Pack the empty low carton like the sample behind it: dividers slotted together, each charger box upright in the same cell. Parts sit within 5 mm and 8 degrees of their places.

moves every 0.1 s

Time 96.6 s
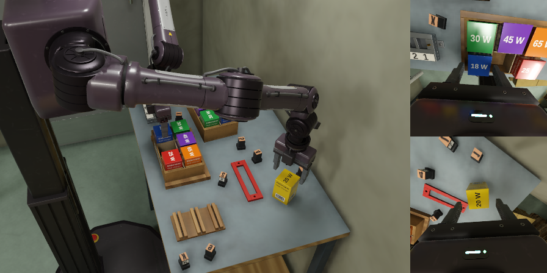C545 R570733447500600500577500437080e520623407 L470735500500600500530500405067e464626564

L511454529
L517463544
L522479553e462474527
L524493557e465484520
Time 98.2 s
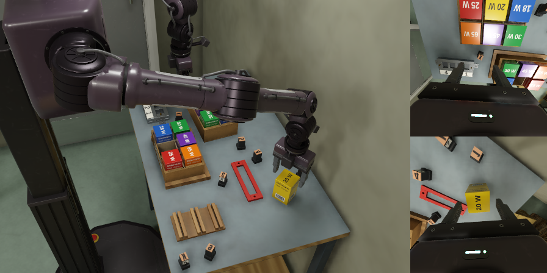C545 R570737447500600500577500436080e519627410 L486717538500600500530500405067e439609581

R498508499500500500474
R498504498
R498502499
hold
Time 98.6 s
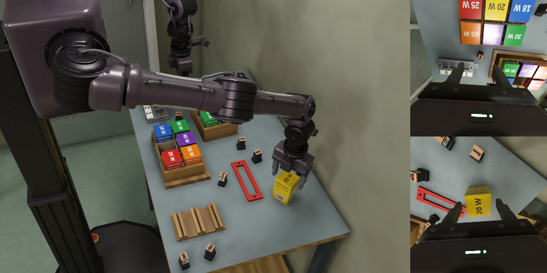C545 R570741448500600500577500436080e518629411 L486717538500600500530500405067e439609581

hold
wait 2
R498499498500500500497
hold
hold
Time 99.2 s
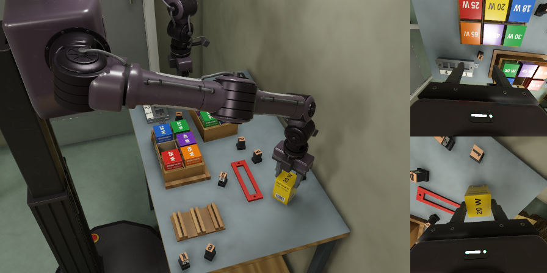C545 R570741448500600500577500437055e518629411 L486717538500600500530500405067e439609581

R498492499
R498482499
R499466498
R497452499
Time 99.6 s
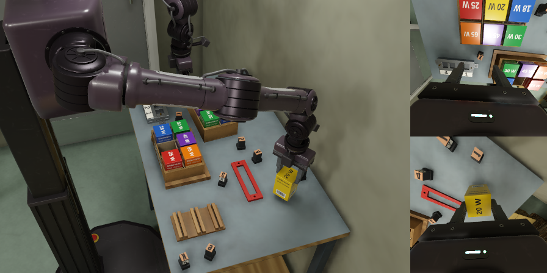C545 R570734448500600500577500437055e520624407 L486717538500600500530500405067e439609581

R491447501500505500500
R481450505500511500500
R466465511500521500500
R452481517500530500500
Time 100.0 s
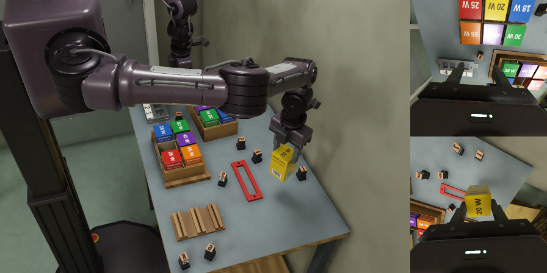C545 R562713450501600500565500424055e521612396 L486717538500600500530500405067e439609581

R443493521500535501500
R440498523500538501500
R439500523500539500500e500512505
R439500523500540500500e501503512
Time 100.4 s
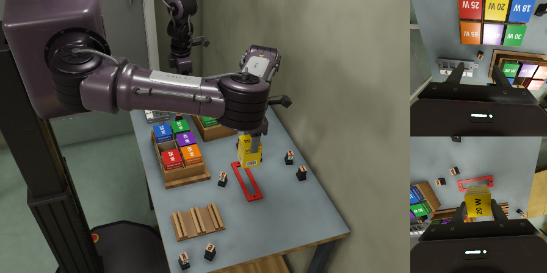C545 R536712460500600500514500401055e520616393 L486717538500600500530500405067e439609581

R439499523501540500500e502499519
R440499522500539500500e502497525
R439500522500539501500e501498530
R440499523501540500500e499498536
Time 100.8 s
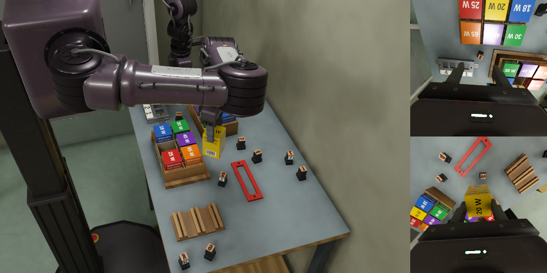C545 R510712471500600500456500410055e521615404 L486717538500600500530500405067e439609581

R439500522500540500500e497498541
R440499521500539501500e494500543
R445499520500536501500e491499543
R452499517500532500500e489500540
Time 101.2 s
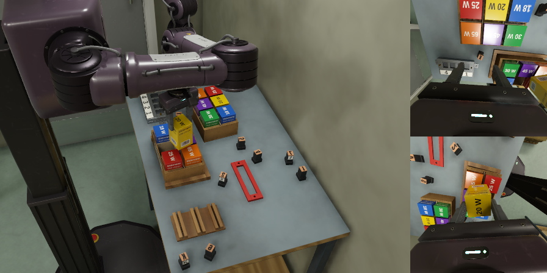C545 R484712481500600500414500449055e518615423 L486717538500600500530500405067e439609581

R468499510500522500500e491500527
R482499504501512500500e494498515
R493499501501506500500e498496506
R498500499
